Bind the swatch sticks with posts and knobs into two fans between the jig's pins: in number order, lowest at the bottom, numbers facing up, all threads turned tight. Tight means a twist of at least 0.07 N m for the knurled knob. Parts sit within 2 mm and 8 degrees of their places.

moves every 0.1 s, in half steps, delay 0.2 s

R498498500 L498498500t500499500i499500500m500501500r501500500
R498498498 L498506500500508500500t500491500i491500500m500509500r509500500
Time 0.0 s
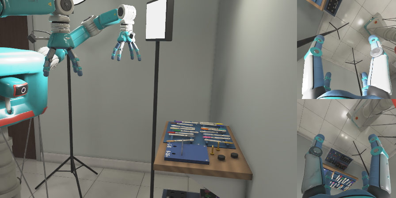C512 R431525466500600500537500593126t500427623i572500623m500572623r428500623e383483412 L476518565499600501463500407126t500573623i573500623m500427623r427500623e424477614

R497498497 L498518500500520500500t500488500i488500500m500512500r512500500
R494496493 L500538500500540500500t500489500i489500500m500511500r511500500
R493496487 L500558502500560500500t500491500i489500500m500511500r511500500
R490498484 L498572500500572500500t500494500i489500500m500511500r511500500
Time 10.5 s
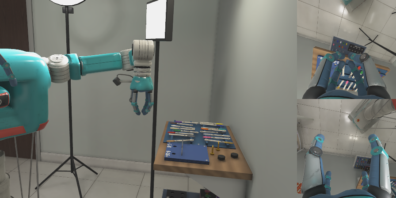C512 R414525388499600500567500574126t500427623i572500623m500572623r428500623e352483356 L499559473499600501416499554016t500515623i514500623m500486623r486500623e482517543

L498496500 B505499513
R494496501 L498496498 B508500509
B517501515
B528501526
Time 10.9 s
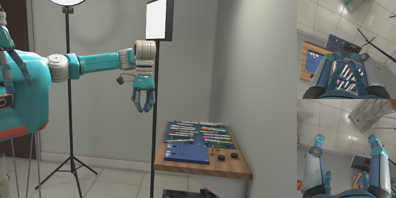C512 R420524390499600500564501577126t500427623i572500623m500572623r428500623e358483354 L500559478499600501413499550016t500515623i514500623m500486623r486500623e480517546

R507502496 L506502499 B539502540
L503500503 B548504551
R502498502 B555506557
B561508555
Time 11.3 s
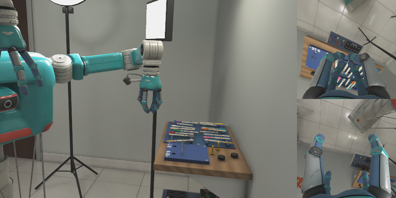C512 R435524385500600500559500580126t500427623i572500623m500572623r428500623e380483344 L509559478500600501410499544016t500515623i514500623m500486623r486500623e486517546

B566509551
B567510545
B565511537
B560512526
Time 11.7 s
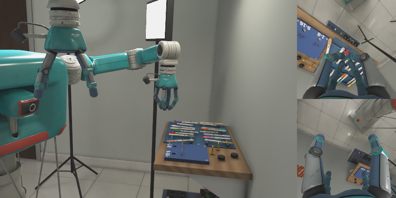C512 R470524384500600500543500590126t500427623i572500623m500572623r428500623e425483334 L526559490499600501404499526016t500515623i514500623m500486623r486500623e490517552

B554512520
L498496500 B545513513
R496496501 L498496498 B534514505
B522515496
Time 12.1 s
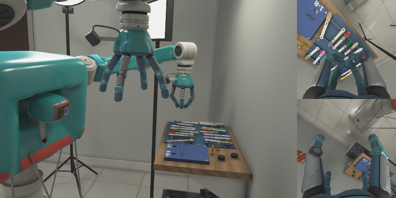C512 R502525386499600500529500596126t500427623i572500623m500572623r428500623e462483329 L542559499499600501401499512016t500515623i514500623m500486623r486500623e497517554

B510516486
R492496502
hold
hold
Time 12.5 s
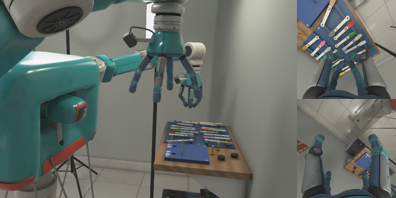C512 R512525385499600500527501596126t500427623i572500623m500572623r428500623e468483327 L549559499499600500401499510016t500515623i514500623m500486623r486500623e504517552

hold
hold
hold
hold
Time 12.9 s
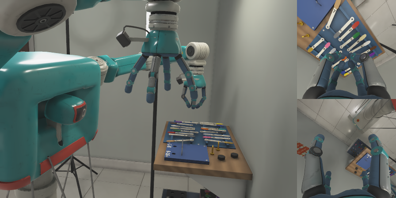C512 R510524384499600500529500596126t500427623i572500623m500572623r428500623e467483327 L550559497499600501401499512016t500515623i514500623m500486623r486500623e505517552

L492498481500510500500 B500500500
L484500456500522500500
L476504427500538500500
L465506405500550500500
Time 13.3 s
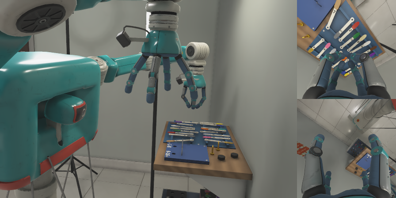C512 R511524384500600500529500596126t500427623i572500623m500572623r428500623e467483327 L549559494499600501401499517016t500515623i514500623m500486623r486500623e507518549

L460506394500556498500
L464508391500558498500
L464508391500558500500e548514422
L463506397500554500500e541494424
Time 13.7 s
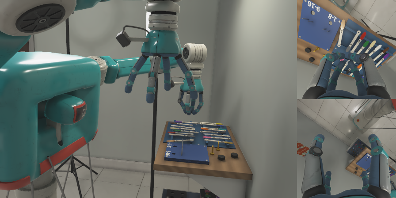C512 R510525384499600500529500596126t500427623i572500623m500572623r428500623e467483327 L542561473500600501414500552016t500515623i514500623m500486623r486500623e517523537

L470504420498542500500e528488439
L480500447498528500500
L490500473500514500500
hold
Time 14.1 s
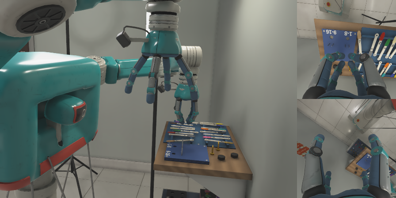C512 R510524384499600500529500596126t500427623i572500623m500572623r428500623e467483327 L535562454500600500438500579016t500515623i514500623m500486623r486500623e524522523

hold
L498496502
hold
hold
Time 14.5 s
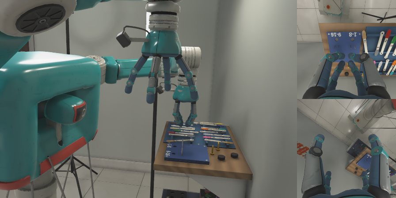C512 R510525384499600500529500596126t500427623i572500623m500572623r428500623e467483327 L535563452500600501441499581016t500515623i514500623m500486623r486500623e525522522

R495498497 L512504499498494498500
R494498491 L531512499498488498500
R491496486 L556522496500478500500
R487496480 L578530493500468500500
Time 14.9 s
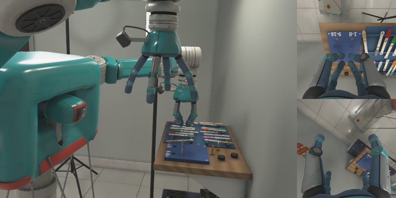C512 R510525383499600500529500596126t500427623i572500623m500572623r428500623e466483326 L537564452500600500439501579016t500515623i514500623m500486623r486500623e525523522

R484498475 L584536492500464500500
R484498473 L579536495500468500500
R483496471 L556528496500478498500
R483496471 L533516499500486498500
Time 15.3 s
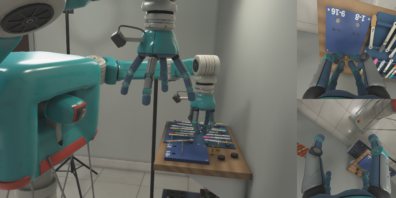C512 R508525379500600500529500596126t500427623i572500623m500572623r428500623e463484321 L553571450500600500422500563016t500515623i514500623m500486623r486500623e527526516

R482498473 L512506499
R485498479
R490498484
R492496490
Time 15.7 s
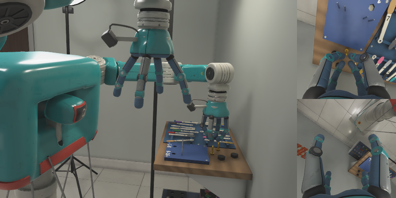C512 R505525373500600500529500596126t500427623i572500623m500572623r428500623e460485316 L560575450500600500417500556016t500515623i514500623m500486623r486500623e527528514

R495496495
hold
hold
L498504500
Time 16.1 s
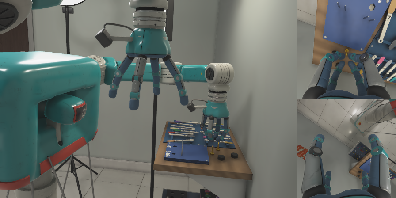C512 R503524371499600500529500596126t500427623i572500623m500572623r428500623e459485315 L560575450500600500417500556016t500515623i514500623m500486623r486500623e527528514

L498514500
L498524500
L498528500
L498524500
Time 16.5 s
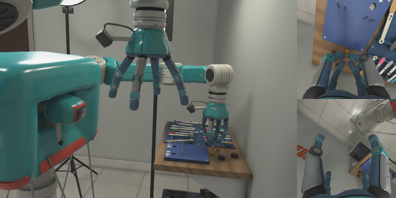C512 R504525371499600500529500596126t500427623i572500623m500572623r428500623e459485315 L560577450500600500417500556016t500515623i514500623m500486623r486500623e527529514

L498516500
hold
hold
hold
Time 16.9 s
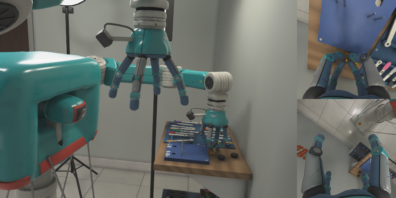C512 R504525371499600500529500596126t500427623i572500623m500572623r428500623e459485315 L560582450500600500417500556016t500515623i514500623m500486623r486500623e527531514

Lt500494500i495500500m500504500r505500500
hold
Lt500494500i495500500m500505500r505500500
Lt500494500i495500500m500505500r505500500
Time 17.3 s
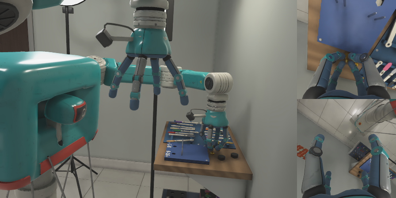C512 R504525371499600500529500596126t500427623i572500623m500572623r428500623e459485315 L560582450500600500417500556012t500512624i513500623m500487623r487500623e527531514

Lt500494500i495500500m500505500r505500500
Li494500500m500505500r506500500
Lt500498499i496500499m500502499r503500499
Lt500494496i492500495m500509495r508500495
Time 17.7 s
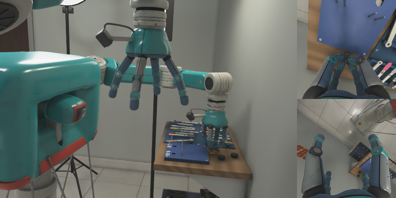C512 R504525371499600500529500596126t500427623i572500623m500572623r428500623e459485315 L560582450500600500417500556002t500506624i508500624m500491624r492500624e527531514

Lt500490493i487500491m500515490r514500490
Lt500487492i484500489m500518488r517500488
L498492500t500489493
L498484500m500517489r516500490
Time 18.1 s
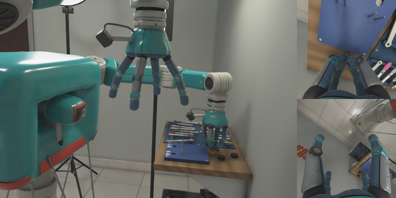C512 R504525371499600500529500596126t500427623i572500623m500572623r428500623e459485315 L560582450500600500417500556000t500505623i506500623m500492623r493500623e527531514

L498470500
L498456500
L492450502500502500500
L481452506500506500500
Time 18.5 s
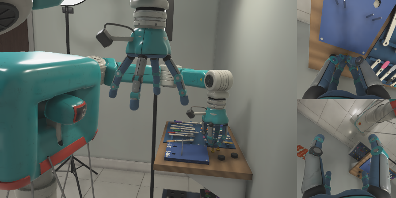C512 R504525371499600500529500596126t500427623i572500623m500572623r428500623e459485315 L560578450500600500417500556000t500504623i506500623m500492623r494500623e527529514

L456464514500514500500
L427480520500524500500
L406492527500532500500
L396498531500536500500
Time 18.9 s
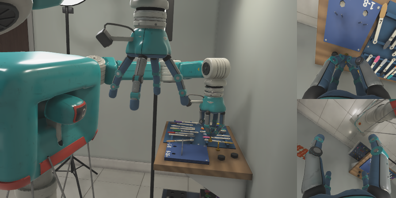C512 R504525371499600500529500596126t500427623i572500623m500572623r428500623e459485315 L553570452500600500422500562000t500504623i506500623m500492623r494500623e525525520

L407504526500532500500
L425516521500526502500i485499491r515499491
L452522513500516502500i485499491r515499491
L479522507500508500500i485499491r515499491
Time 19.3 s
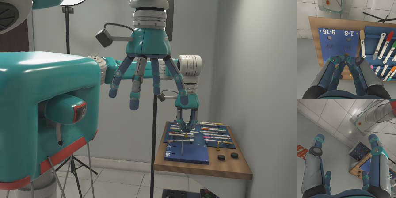C512 R504524371499600500529500596126t500427623i572500623m500572623r428500623e459485315 L533570457501600499439501579000t500504623i506500623m500492623r494500623e522526529

L494516501i485499490m500518489r515499490
L498506500500500502500t500490494i485499490r515499490
Li485498490r515498490
Li486498491r515498491
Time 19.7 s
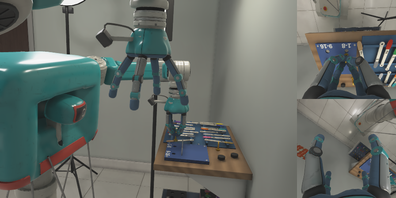C512 R504525371499600500529500596126t500427623i572500623m500572623r428500623e459485315 L529575459500600499444501583000t500504623i506500623m500492623r494500623e521528530

Li486498491r515498491
Li486498491r515498491
Li486498491r515498490
Li486498491r515498490
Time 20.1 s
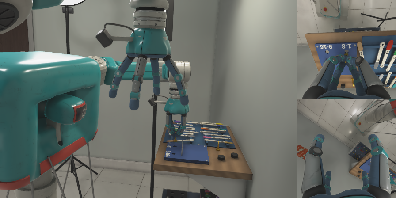C512 R504525371499600500529500596126t500427623i572500623m500572623r428500623e459485315 L529575459500600500443500582000t500504623i506500623m500492623r494500623e521528530

Li486498491m499518488r515498490
Li486498491m499518488r515498491
Li486498491m499518488r515498491
L498500500500500498500i486498491m499518488r515498491
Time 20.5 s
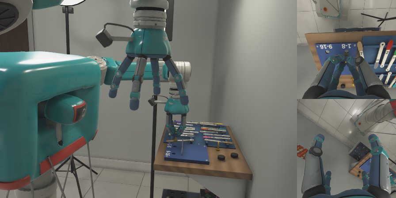C512 R504525371499600500529500596126t500427623i572500623m500572623r428500623e459485315 L529575459500600500443500582000t500504623i506500623m500492623r494500622e521528530

L498502500i486498491m499518488r515498490
L498508502498500498500i486497491m499518488r515497490
L497514503496500499500i486497491m499518488r515497490
L497516503496500499500t500491494i486497491m499518488r515497491
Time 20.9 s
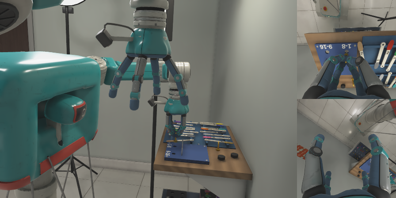C512 R504525371499600500529500596126t500427623i572500623m500572623r428500623e459485315 L529575459500600499443501582000t500504623i506500623m500492623r494500623e521528531

L498514502i486497491m499518488r515497491
L500510502i486497491m499518488r515497491
L498508500i486497491m499518488r515497490
L498506500i486497491m499518488r515497490
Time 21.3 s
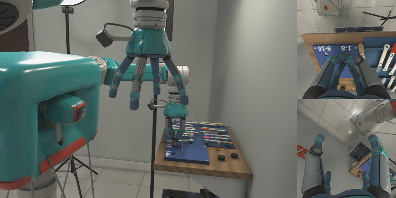C512 R504525371499600500529500596126t500427623i572500623m500572623r428500623e459485315 L528579459501600497443503582000t500505623i506500623m500492623r494500623e520530532

L498504500i486497492m499518489r515497491
Lt500491495i486497491m499518488r515497491
L498498500i486497491m499518488r515497491
Li486497491m499518488r515497491
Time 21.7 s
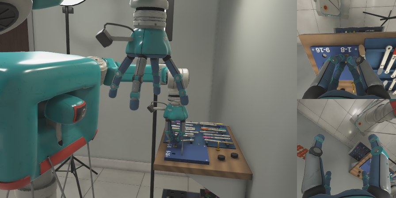C512 R504525371499600500529500596126t500427623i572500623m500572623r428500623e459485315 L528581459501600497443503582000t500505623i506500623m500492623r494500622e520531532

Li486497491m499518488r515497490
Li486497491m499518488r515497490
Lt500495498i493498496m500510495r508498496
Lt500501500i499500500m500501500r500500501
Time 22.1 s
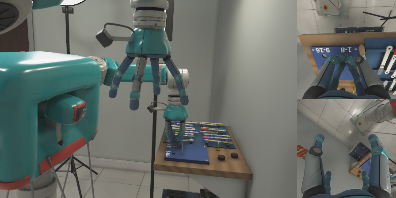C512 R504525371499600500529500596126t500427623i572500623m500572623r428500623e459485315 L528581459501600497443503582000t500505623i506500623m500492622r494500622e520531532

Lt500502500i501500500m500499500r498500500
Lt500503500i503500500m500497500r497500500
Lt500503499i504500499m500496499r497500499
Lt500507500i507500500m500493500r494500500
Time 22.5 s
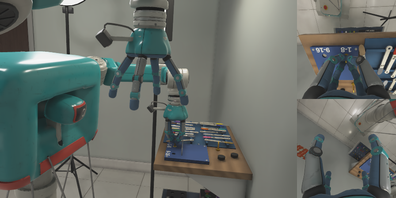C512 R504525371499600500529500596126t500427623i572500623m500572623r428500623e459485315 L528581459501600497443503582004t500507623i508500623m500490623r491500623e520531532

hold
Lm500498500
Lt500502500
Lm500501500
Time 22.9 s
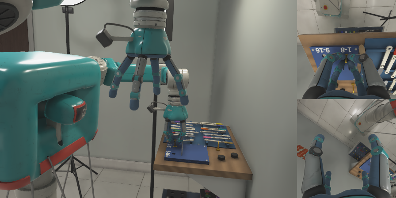C512 R504525371499600500529500596126t500427623i572500623m500572623r428500623e459485315 L528581459501600497443503582016t500514623i515500623m500485623r486500623e520531532

L500492500
L500484500
L506472501500496500500
L516462500500488500500
L541466499500474500500
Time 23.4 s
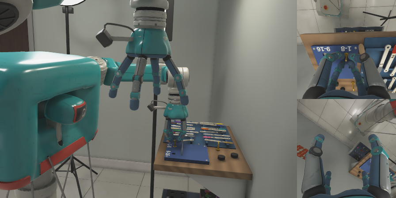C512 R504525371499600500529500596126t500427623i572500623m500572623r428500623e459485315 L529578459501600497443503582016t500514623i515500623m500485623r485500623e520529532

L569478499500456502500
L590490499500444502500
L600494501502438502500
L600496501502438502500
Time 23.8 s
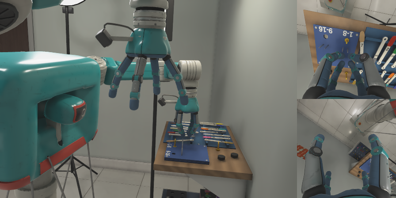C512 R504525371499600500529500596126t500427623i572500623m500572623r428500623e459485315 L543573459501600498421502561016t500514623i515500623m500485623r485500623e522527529

L596498499502440500500
L578502499502452500500
L549502500500468500500
L525502501500484498500
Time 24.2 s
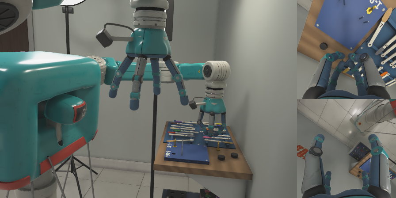C512 R504525371499600500529500596126t500427623i572500623m500572623r428500623e459485315 L563574459500600500403500523016t500514623i515500623m500485623r485500623e525528520

L509500502502494498500
hold
hold
hold
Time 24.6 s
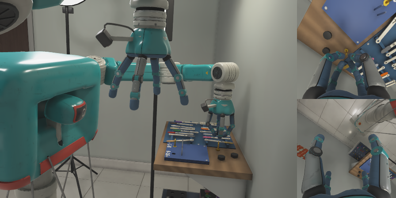C512 R504525371499600500529500596126t500427623i572500623m500572623r428500623e459485315 L567575459500600500401500515016t500514623i515500623m500485623r485500623e526528518

hold
L498504500498494500500
L498514500498490500500
L500524500500488500500
L500528498500490500500
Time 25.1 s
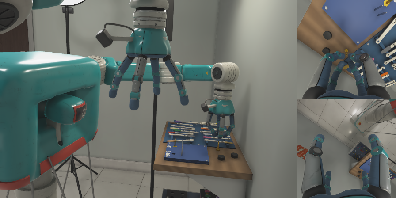C512 R504525371499600500529500596126t500427623i572500623m500572623r428500623e459485315 L567576459500600500401500513016t500514623i515500623m500485623r485500623e526529518

L498522500500494498500
L498514502
hold
L498500498
